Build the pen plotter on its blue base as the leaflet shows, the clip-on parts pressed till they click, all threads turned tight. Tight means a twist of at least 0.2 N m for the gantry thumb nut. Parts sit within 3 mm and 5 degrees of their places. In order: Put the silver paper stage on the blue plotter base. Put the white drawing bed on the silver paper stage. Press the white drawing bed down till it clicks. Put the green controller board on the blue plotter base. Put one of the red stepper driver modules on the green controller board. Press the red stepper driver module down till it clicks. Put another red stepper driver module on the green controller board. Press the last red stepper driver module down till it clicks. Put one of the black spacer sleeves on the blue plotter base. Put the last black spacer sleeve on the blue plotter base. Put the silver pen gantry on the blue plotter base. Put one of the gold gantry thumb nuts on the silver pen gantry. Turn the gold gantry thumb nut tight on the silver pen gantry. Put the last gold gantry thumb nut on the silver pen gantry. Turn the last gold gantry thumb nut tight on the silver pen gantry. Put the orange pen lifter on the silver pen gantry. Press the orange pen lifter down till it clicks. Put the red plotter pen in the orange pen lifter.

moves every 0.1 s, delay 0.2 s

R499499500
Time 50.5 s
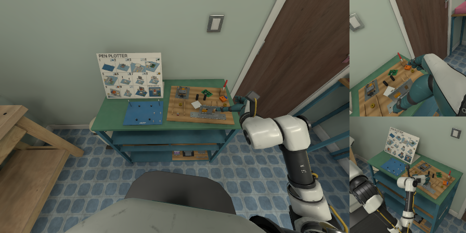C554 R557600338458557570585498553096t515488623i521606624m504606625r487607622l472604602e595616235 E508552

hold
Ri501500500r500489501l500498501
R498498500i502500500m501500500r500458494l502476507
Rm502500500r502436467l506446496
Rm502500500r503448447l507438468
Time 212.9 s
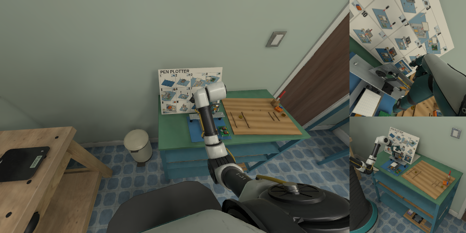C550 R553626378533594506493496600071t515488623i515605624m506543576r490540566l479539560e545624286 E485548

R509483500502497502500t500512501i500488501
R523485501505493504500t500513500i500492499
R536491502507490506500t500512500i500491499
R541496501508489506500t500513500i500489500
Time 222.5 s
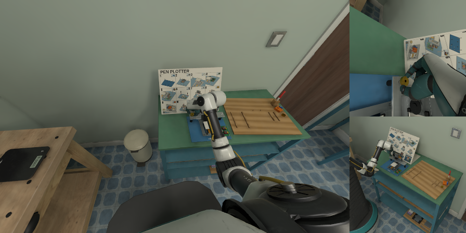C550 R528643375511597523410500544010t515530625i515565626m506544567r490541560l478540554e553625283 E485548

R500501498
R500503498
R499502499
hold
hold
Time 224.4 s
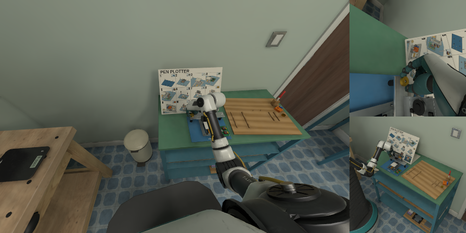C550 R528645375511597523410499544001t503536625i528559626m506544573r490541566l478540559e553625282 E485548

Rt510505498i493494497m500501501
Rt511506498i493493497
Rt511507498i494492497
Rt511508497i495491497
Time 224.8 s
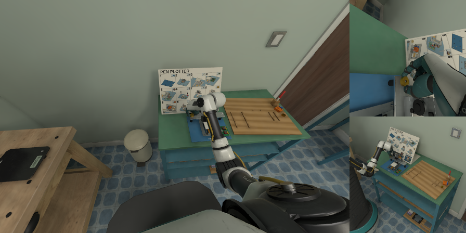C550 R528645375511597523410499544006t506533625i523562626m506544574r490541566l478540560e553625282 E485548

Rt510509497i496491497
Rt506499500i497501500
Rt504497500i498503500
Rt503495500i499505500
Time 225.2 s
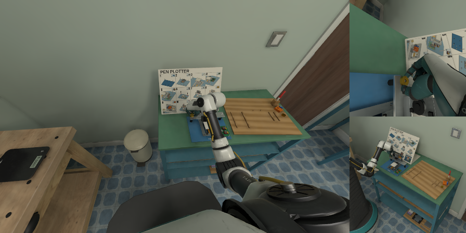C550 R528645375511597523410500544009t513531624i516564626m506545574r490541566l478540560e553625282 E485548

Rt500496500i501504500
Rt493498500i507502500
Rt486503500i513497500
Rt484507500i515493500
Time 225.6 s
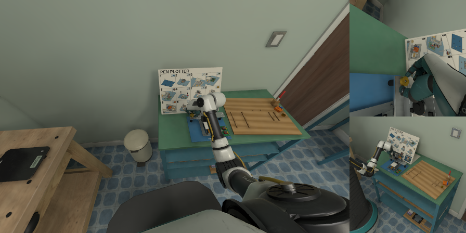C550 R528645375511597523410500544016t516526624i516569626m506545574r490541566l478540560e553625282 E485548

Rt490508500i510492500
Rt498509500i502491499
Rt506511500i496490498
Rt508511499i493489497
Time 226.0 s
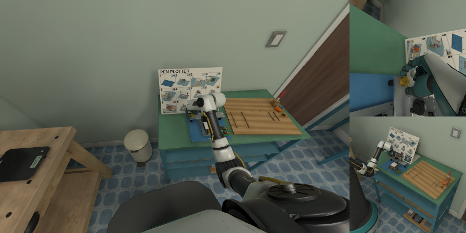C550 R528645375511597523410500544007t499532625i531562626m506545574r490541566l478540560e553625282 E485548

Rt509506500i495492498
Rt509505499i495493497l501500501
Rt510505499i495493497
Rt510505498i493493497
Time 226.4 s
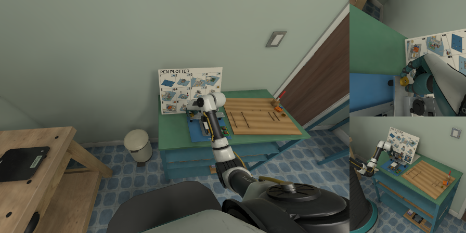C550 R528645375511597523410499544002t502536625i528560626m506545574r490541566l478540560e553625282 E485548

Rt511505498i493493497
Rt512506498i493492497
Rt512507498i494491497
Ri495491497
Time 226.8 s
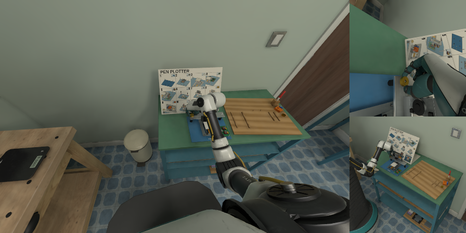C550 R528645375511597523410499544006t507533624i522563626m506545574r490541566l479540560e553625282 E485548

Rt509509498
Rt505497500i498502500
Rt504494500i499505500
hold
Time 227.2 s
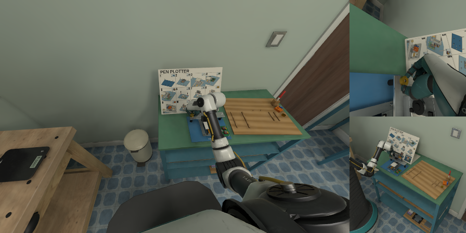C550 R528645375511597523410500544008t513532625i515564626m506545574r490541566l479540560e553625282 E485548

Rt496497500i504503500
Rt489501500i511499500
Rt484505500i515495500
Rt486508500i513493500
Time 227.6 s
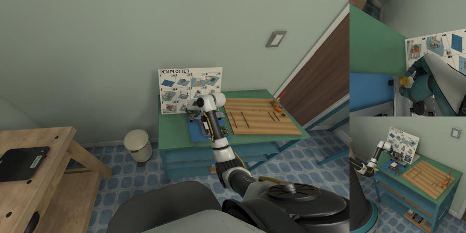C550 R528645375511597523410500544016t514526625i517569626m506545574r490541566l479540560e553625282 E485548

Rt494509500i505492500
Rt503510499i498490498
Rt509511499i494489497
Rt509506500i494492498
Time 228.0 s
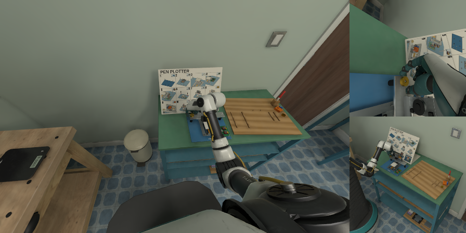C550 R528645375511597523410500544005t499534625i531561626m506545574r490541566l479540560e553625282 E485548

Rt509505500
Rt509504500i495493498
Rt510505499i495493497
Rt511505498i494493497
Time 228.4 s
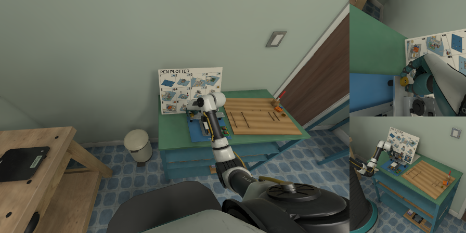C550 R528645375511597523410499544002t503536625i528561627m506545574r490541566l479540560e553625282 E485548

Rt512505498i493492497
Rt512506498i493492497
Rt511508498i494491497
Rt509509497i496490497
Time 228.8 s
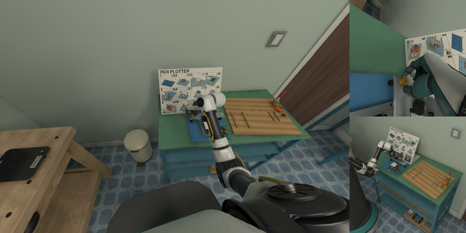C550 R528645375511597523410500544007t509533625i522564627m506545574r490541566l479540560e553625282 E485548

Rt505498500i497500500
Rt503496500i498503500
Rt503494500i499504500
Rt498496500i502503500
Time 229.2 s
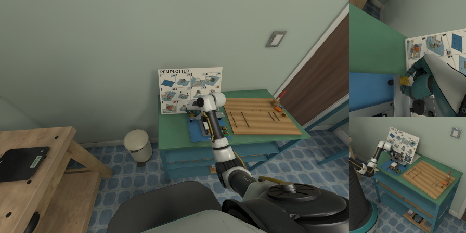C550 R528645375511597523410500544010t515530625i515566627m506545574r490541566l479540560e553625282 E485548

Rt491499500i508501500
R500499499t485504500i514497500
Rt484507500i514493500
Rt491508499i508492499
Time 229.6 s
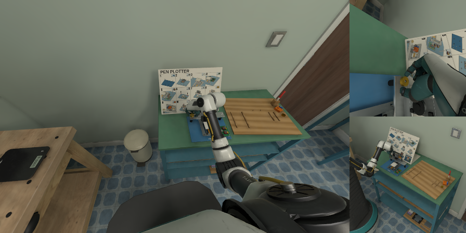C550 R528645375511597523410499544016t511526625i520568627m506545574r490541566l479540560e553625282 E485548

Rt500510499i501491498
Rt507511499i495490498
Rt509510499i494490497
Rt508505500i495493498
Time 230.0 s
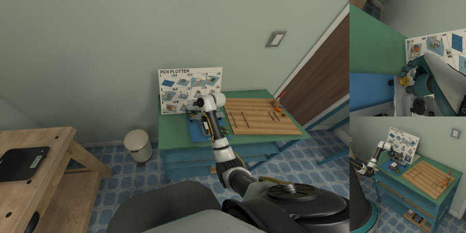C550 R528645375511597523410499544002t501536624i530560626m506545574r490541566l479540560e553625282 E485548

Rt508504500i495493498
Rt510504499
Rt510504498i494494497
Rt511505498i493493497
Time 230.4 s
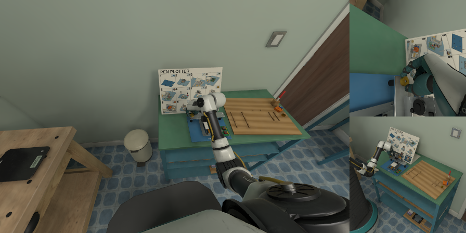C550 R528645375511597523410499544002t503536625i527560626m506545574r490541566l479540560e553625282 E485548

Rt511506498i493493497
Rt510507498i493491497
Rt509508497
Rt508509497
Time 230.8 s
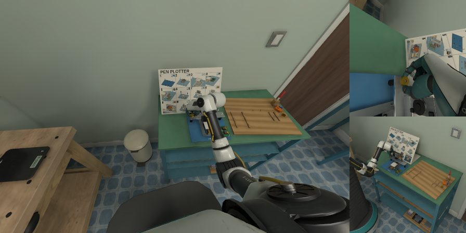C550 R528645375511597523410500544008t510532625i520564626m506545574r490541566l479540560e553625282 E485548

Rt504497500i498502500
Rt503494500i499505500
Rt500495500i500505500
Rt494497500i506503500
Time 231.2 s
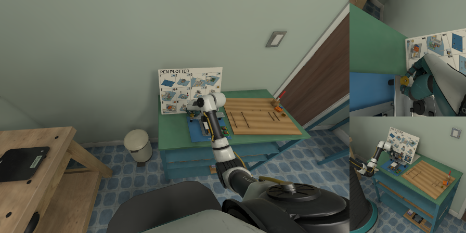C550 R528645375511597523410500544011t516530624i515566626m506545574r490541566l479540560e553625282 E485548

Rt487502500i512498500
Rt484506500i515494500
Rt488508500i511492499
Rt496509500i503492499
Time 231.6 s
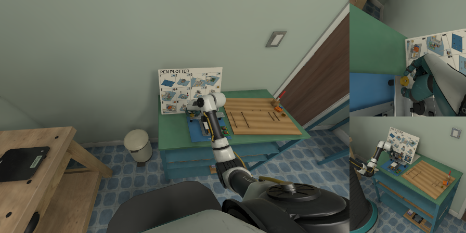C550 R528645375511597523410500544015t508527625i523568626m506545574r490541566l479540560e553625282 E485548

Rt505510500i497490499
Rt509511499i494489498
Rt509506500i495492498
Ri495493498
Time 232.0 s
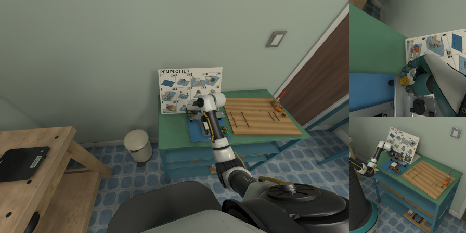C550 R528645375511597523410499544001t502537625i530559626m506545574r490541566l479540560e553625282 E485548

Rt509504499i495493497
Rt509505498i494494497
Rt510505498i493494497
Rt511506498i493493497
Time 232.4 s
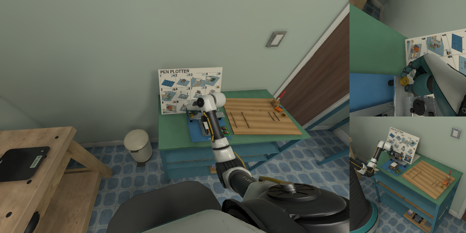C550 R528645375511597523410499544003t504535625i527561626m506545574r490541566l479540560e553625282 E485548

Rt511507498i493492497
Rt511508497i495491497
hold
Rt504498500i498501500
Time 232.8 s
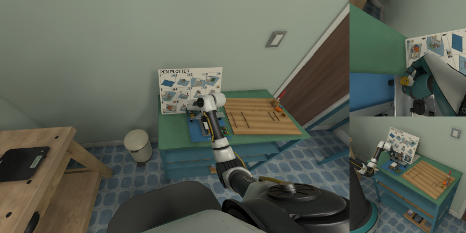C550 R528645375511597523410500544008t511531625i518564626m506545574r490541566l479540560e553625282 E485548

Rt502495500i498504500
Ri499505500
Rt497496500i503503500
Rt490500500i510500500
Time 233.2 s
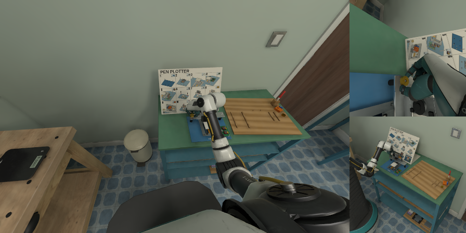C550 R528645375511597523410500544013t516528625i515567626m506545574r490541566l479540560e553625282 E485548

Rt484504500i514495500
Rt485508500i514493500
Rt493509500i507492500
Rt502510500i499491499
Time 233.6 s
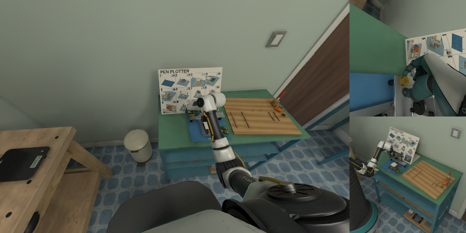C550 R528645375511597523410500544013t504528625i526566626m506545574r490541566l479540560e553625282 E485548

Rt508511499i494489497
Rt510507500
Ri495493498
Rt508505499i495493498
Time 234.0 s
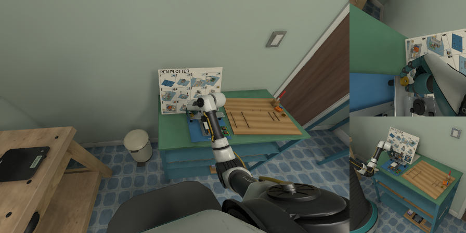C550 R528645375511597523410499544000t502537625i529559626m506545574r490541566l479540560e553625282 E485548

Rt509505498i494494497
Rt510505498i494493497
Rt511506498i493493497
Rt511507498i493492497
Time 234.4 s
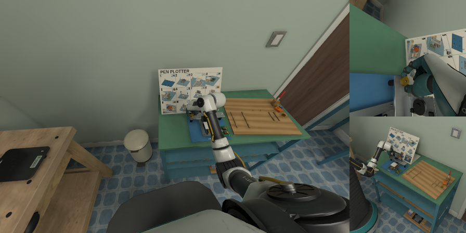C550 R528645375511597523410499544004t505534625i526562626m506545574r490541566l479540560e553625282 E485548

Rt511508497i494491497
Rt510509497i496490497
Rt506499500i497500500
Rt504497500i498502500
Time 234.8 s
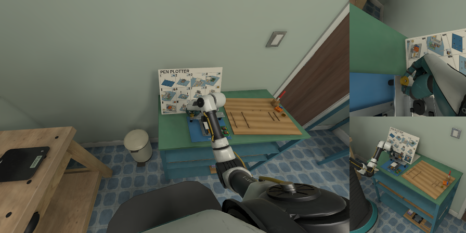C550 R528645375511597523410500544009t512531625i517564626m506545574r490541566l479540560e553625282 E485548

Rt503495500i499505500
Rt499496500i501504500
Rt492498500i507502500
Rt486503500i513497500
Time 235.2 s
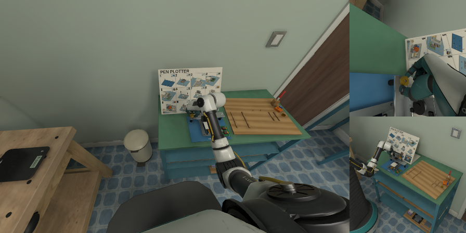C550 R528645375511597523410500544014t517527625i515568626m506545574r490541566l479540560e553625282 E485548

Rt484507500i514493500
Rt490508500i510492500
Rt498509500i502491499
Rt506511499i496490498
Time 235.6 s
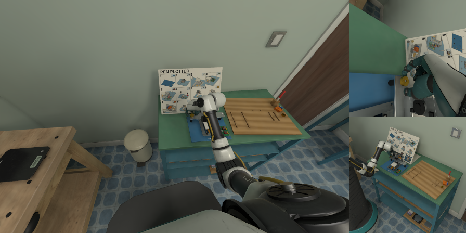C550 R528645375511597523410499544010t501530625i529565627m506545574r490541566l479540560e553625282 E485548

Rt509511499i494489497
Rt509506500i495492498
Rt509505499i495493497
Rt509505499i494493497
Rt509505498i493493497
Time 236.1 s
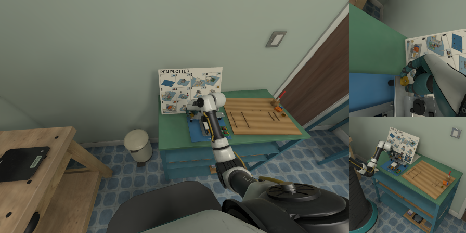C550 R528645375511597523410499544001t502536625i529560626m506545574r490541566l479540560e553625282 E485548

Rt510505498i493493497
Rt511506497i493492497
Rt511508497i494491497
Rt510509497i495491497
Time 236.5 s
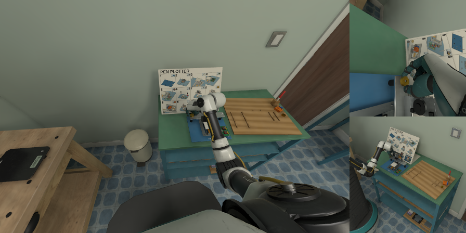C550 R528645375511597523410499544006t506533625i523563626m506545574r490541566l479540560e553625282 E485548

Rt509509498
Rt504498500i498501500
Rt503494500i499504500
Ri500504500
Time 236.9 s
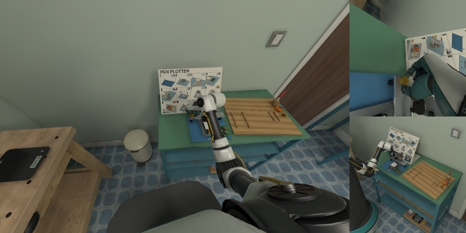C550 R528645375511597523410500544008t514531624i515565626m506545574r490541566l479540560e553625282 E485548

Rt496496500i504503500
Rt489501500i511500500
Rt484506500i515495500
Rt486508500i513493500
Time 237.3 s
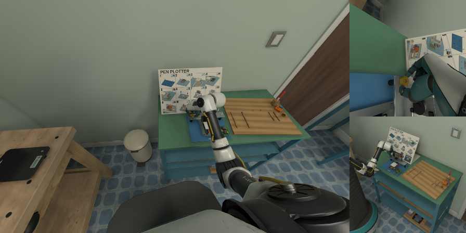C550 R528645375511597523410500544016t516526624i516568626m506545574r490541566l479540560e553625282 E485548

Rt494509500i505492499
Rt503510500i498490499
Rt508511499i494489497
Rt509506500i494491498
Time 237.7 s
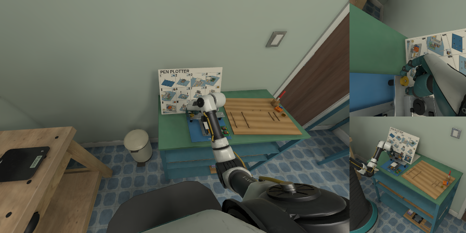C550 R528645375511597523410500544006t499532625i531562626m506545574r490541566l479540560e553625282 E485548

Rt509505500
Rt509504499i494493497
Rt510504499i494493497
Rt510505498i493493497
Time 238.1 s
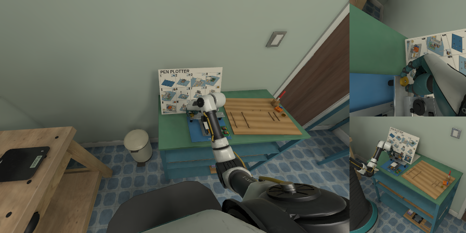C550 R528645375511597523410499544001t502536625i528560626m506545574r490541566l479540560e553625282 E485548

Rt511505498i493492497
Rt512506498i494491497
Rt511507498i495491497
Rt510508498
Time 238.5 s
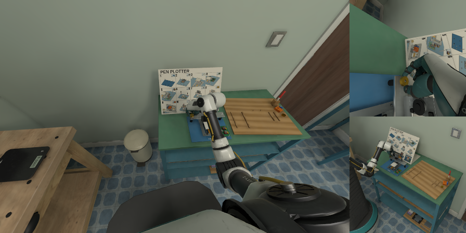C550 R528645375511597523410499544006t507534624i522564626m506545574r490541566l479540560e553625282 E485548

Rt506498500i498500500
Rt505495500i499503500
Rt504493500i499504500
Rt499496500i502503499
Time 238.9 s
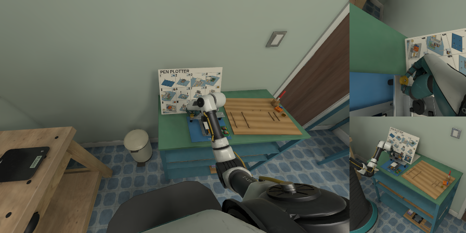C550 R529645375511597523410500544008t513532624i515565626m506545574r490541566l479540560e553625282 E485548

Rt491499500i508501500
Rt485504500i514497500
Rt484507500i514493500
Rt490508500i508492500
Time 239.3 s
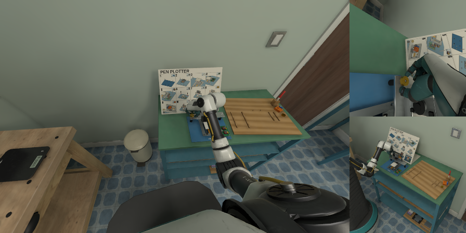C550 R528645375511597523410500544016t514526625i518569626m506545574r490541566l479540560e553625282 E485548

Rt499510500i500491499
Rt507511499i495490498
Rt509511499i494489497
Rt509505500i495492498
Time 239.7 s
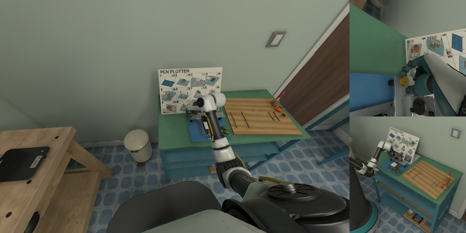C550 R528645375511597523410500544005t499534625i531561626m506545574r490541566l479540560e553625282 E485548

Rt509504500i495493498
Rt510504499i494493497
Rt510504498i493493497
Rt511505498i493492497
